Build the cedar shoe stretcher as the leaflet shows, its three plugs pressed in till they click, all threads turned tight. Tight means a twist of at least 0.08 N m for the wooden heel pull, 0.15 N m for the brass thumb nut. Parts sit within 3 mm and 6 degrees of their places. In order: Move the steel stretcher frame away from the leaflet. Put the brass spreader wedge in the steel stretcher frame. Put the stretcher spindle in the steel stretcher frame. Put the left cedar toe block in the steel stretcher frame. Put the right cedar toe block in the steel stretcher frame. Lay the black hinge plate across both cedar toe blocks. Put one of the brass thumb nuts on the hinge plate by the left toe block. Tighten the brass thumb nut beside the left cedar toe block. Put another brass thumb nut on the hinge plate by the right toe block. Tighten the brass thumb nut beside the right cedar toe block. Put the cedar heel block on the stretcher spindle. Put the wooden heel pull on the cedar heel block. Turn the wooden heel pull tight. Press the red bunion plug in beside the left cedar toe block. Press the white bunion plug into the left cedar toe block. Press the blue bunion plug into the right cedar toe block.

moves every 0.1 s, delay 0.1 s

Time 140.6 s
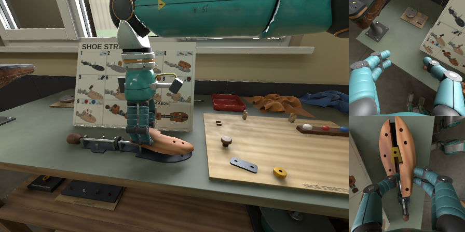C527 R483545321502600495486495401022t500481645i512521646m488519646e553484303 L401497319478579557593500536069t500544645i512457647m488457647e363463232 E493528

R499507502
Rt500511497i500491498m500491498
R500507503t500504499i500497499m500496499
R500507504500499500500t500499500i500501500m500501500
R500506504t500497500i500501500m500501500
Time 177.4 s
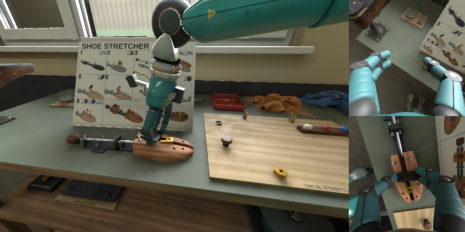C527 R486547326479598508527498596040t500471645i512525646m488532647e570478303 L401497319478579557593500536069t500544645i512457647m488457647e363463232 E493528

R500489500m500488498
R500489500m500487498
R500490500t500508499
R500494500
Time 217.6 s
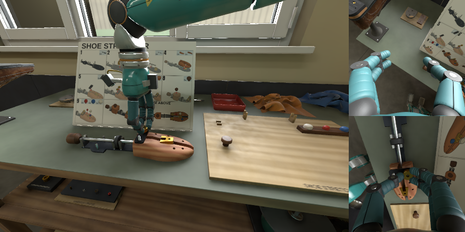C527 R478545330500600500536500593010t500485645i512513646m488512646e546472304 L401497319478579557593500536069t500544645i512457647m488457647e363462232 E493528

R499499501500553499500
R499500501500554499500
R499500501501554499500
R499500502500553499500
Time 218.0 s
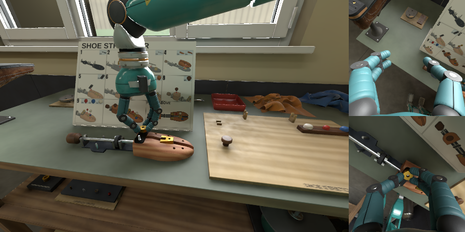C527 R478545331500600500592500539010t500486645i512513646m488513646e546471304 L401497319478579558593500536069t500544645i512457647m488457647e363462232 E493528

R499500502500553499500
R500500502500553499500
R500500502500554499500
R501500502500554499500
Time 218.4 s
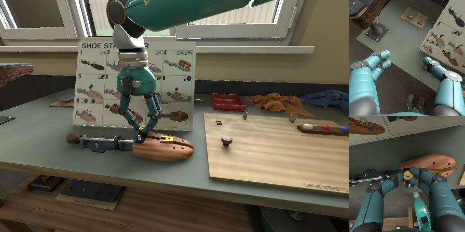C527 R478545331500600500592500461010t500486645i512514646m488513646e545471304 L401497319478579558593500536069t500544645i512457647m488457647e363462232 E493528

R501500501500554499500
R501500501500553499500
R501500501500554499500
R502500501500554499500
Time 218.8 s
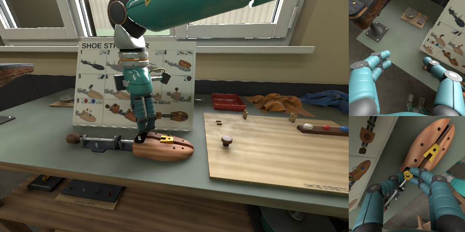C527 R478545332500600500535500406010t500486645i512514646m488513646e545471304 L401497319478579557593500536069t500544645i512457647m488457647e363462232 E493528

R502500500500553499500
R502500500500553499500
R501500500500553499500
R501500500500553499500
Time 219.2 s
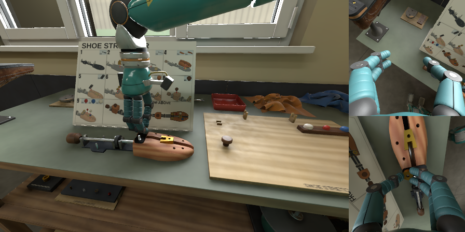C527 R478545332500600500457500410010t500486645i512514646m488513646e546471304 L401497319478579557593500536069t500544645i512457647m488457647e363462232 E493528

R501500499500554499500
R501500499500554499500
R501500499500554499500
R501500499500550499500
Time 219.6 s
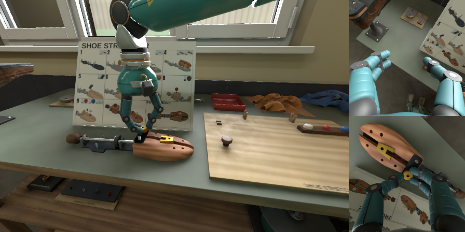C527 R479545331500600500405500469010t500486645i512514646m488513646e546471304 L401497319478579557593500536069t500544645i512457647m488457647e363462232 E493528

R500500499500531499500
R500500499500511500500
hold
hold
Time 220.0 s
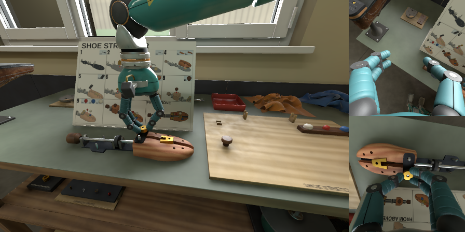C527 R479545331500600500400500497010t500486645i512514646m488513646e546471304 L401497319478579557593500536069t500544645i512457647m488457647e363462232 E493528

Rt500510496i500491497m500492497
R500500500t500503499i500497499m500497499
Rt500499500i500501500m500501500
Rt500498500i500502500m500502500
Rt500497500i500503500m500503500
Rt500496500i500504500m500504500
Rt500496500i500505500m500506500
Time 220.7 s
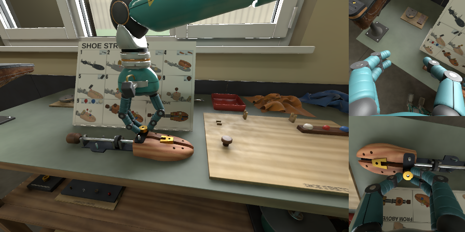C527 R479545331500600500400500497018t500482645i512517647m488516646e546471304 L401497319478579557593500536069t500544645i512457647m488457647e363462232 E493528

hold
Ri500502500
Rt500499500
R500499500
R500496500
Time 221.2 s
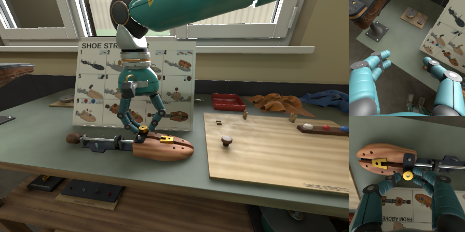C527 R479545331500600500400500497024t500479645i512520647m488521646e547471304 L401497319478579557593500536069t500544645i512457647m488457647e363462232 E493528

R500493500500496500500
R500495501500478500500
R500498501500458500500
R500500501500449501500
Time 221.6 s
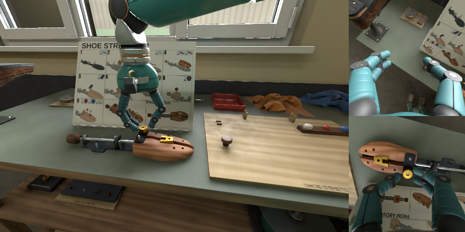C527 R479543331500600500404500474025t500479645i512520647m488521646e546470304 L401497319478579558593500536069t500544645i512457647m488457647e363462232 E493528

R499500501500448501500
R500500500500447501500
R499500500500447501500
R499500501500448500500
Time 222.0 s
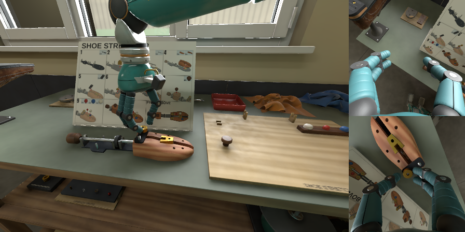C527 R479543332500600500451500413025t500479645i512520647m488521646e546470304 L401497319478579557593500536069t500544645i512457647m488457647e363462232 E493528

R499500500500448500500
R499500500500447501500
R499501500500447501500
R499500500500447501500
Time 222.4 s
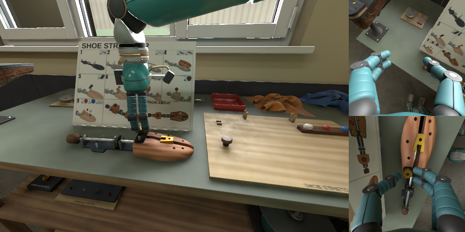C527 R478543332500600500528500404025t500479645i512520647m488521646e546471304 L401497319478579557593500536069t500544645i512457647m488457647e363462232 E493528

R499500499500447501500
R499500499500447501500
R500500499500448501500
R500500499500447501500
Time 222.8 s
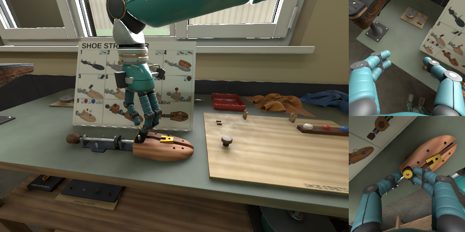C527 R478543331500600500588500453025t500479645i512520647m488521646e546471304 L401497319478579557593500536069t500544645i512457647m488457647e363462232 E493528

R500500499500447501500
R500500499500447501500
R500500499500447501500
R500500499500447501500
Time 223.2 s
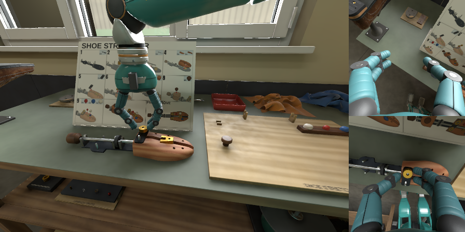C527 R478543331500600500595500531025t500479645i512520647m488521646e546471304 L401497319478579557593500536069t500544645i512457647m488457647e363462232 E493528

R500500499500448501500
R501500499500447501500
R501500500500447501500
R501500500500448501500
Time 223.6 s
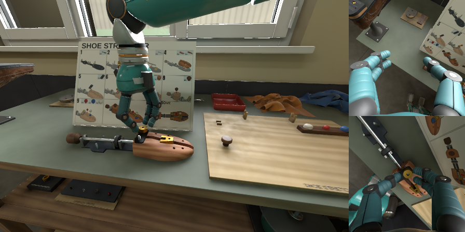C527 R478543331500600500544500590025t500479645i512520647m488521646e547471304 L401497319478579557593500536069t500544645i512457647m488457647e363462232 E493528

R501500500500451501500
R501503500500469500500
R500506500500489500500
hold
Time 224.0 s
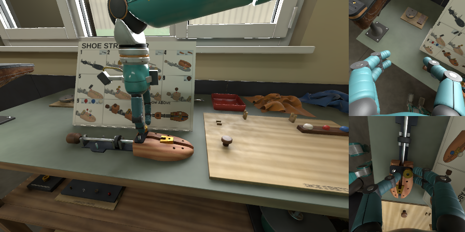C527 R478544331500600500489500599025t500479645i512520647m488521646e547472304 L401497319478579557593500536069t500544645i512457647m488457647e363462232 E493528

hold
R500500500t500504500i500496500m500497500
Ri500495500m500496500
Rt500504500i500495500m500496500
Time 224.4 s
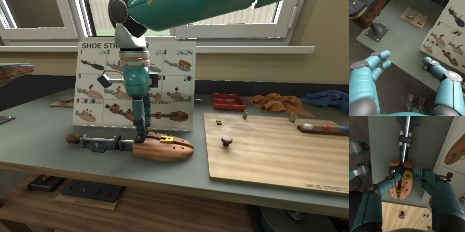C527 R478545331500600500489500599022t500480645i512519647m488520646e547472304 L401497319478579557593500536069t500544645i512457647m488457647e363462232 E493528

Rt500504500i500495500m500496500
Rt500504500i500495500m500496500
Rt500502500i500499500m500496500
Rt500501500i500498499m500500501
Rt500506498i500495498m500497499
Rt500511496i500490497m500493497
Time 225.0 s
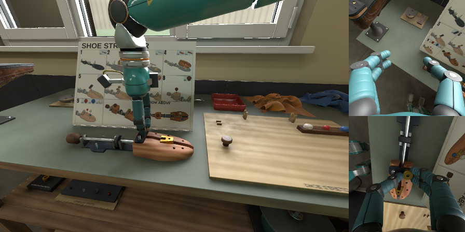C527 R478545331500600500489500599014t500484646i512515647m488516647e547472304 L401497319478579557593500536069t500544645i512457647m488457647e363462232 E493528

Rt500512495i500490496m500491496
R500500500500503500500t500512495i500489496m500491497
R500500500500521499500t500512495i500489496
R499500500500541499500
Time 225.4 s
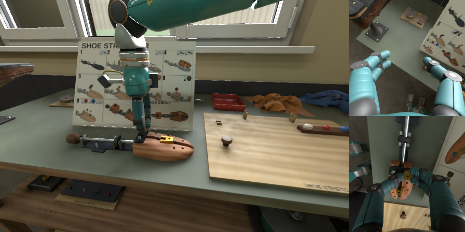C527 R478545330500600500502500600011t500486645i512514647m488514646e546472304 L401497319478579557593500536069t500544645i512457647m488457647e363462232 E493528

R499500501500551499500
R499500501500553499500
R499500501500553499500t500513495i500489496m500491497
R499500501501552499500
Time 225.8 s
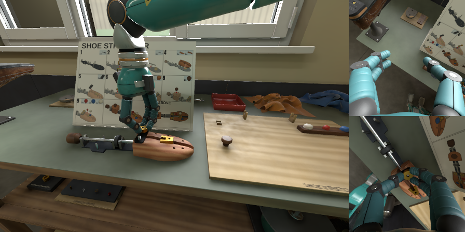C527 R478545331500600500572500569010t500486645i512513647m488513646e546472304 L401497319478579557593500536069t500544645i512457647m488457647e363462232 E493528

R500500501501552499500
R500500501500552500500t500513494
R500500501500553500500
R500500501500552499500
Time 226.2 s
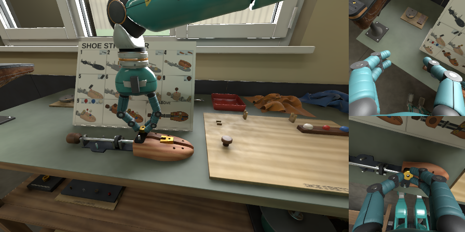C527 R478545331500600500600500498010t500486645i512513647m488513646e546472304 L401497319478579557593500536069t500544645i512457647m488457647e363462232 E493528

R501500501500552499500
R501500501500552499500
R501500501500552499500
R501500501500552499500
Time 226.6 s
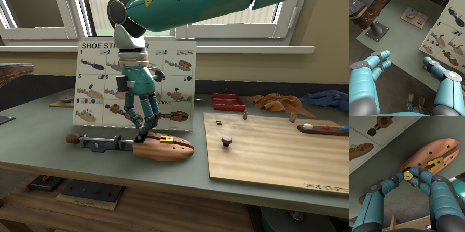C527 R478545332500600500569500428010t500486645i512513647m488514646e546473304 L401497319478579557593500536069t500544645i512457647m488457647e363462232 E493528

R501500501500553499500
R501500500500553499500e500497500
R501500500500553499500t500511496i500490496m500492497
R501500500500552499500
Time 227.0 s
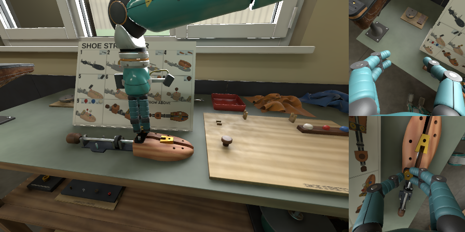C527 R478545332500600500497500400010t500486645i512513647m488514646e546472304 L401497319478579558593500536069t500544645i512457647m488457647e363462232 E493528

R501500499500552500500
R501500499500552500500
R501500499500552499500
R501500499500549499500
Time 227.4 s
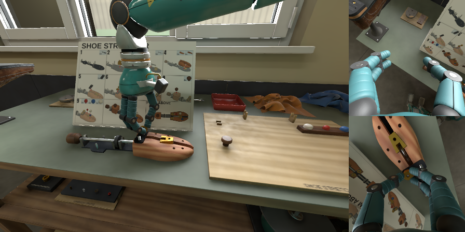C527 R479545331500600500427500432010t500486645i512513646m488514646e546472304 L401497319478579557593500536069t500544645i512457647m488457647e363462232 E493528

R500500500500531499500
hold
Rt500513494i500490496m500490496
hold
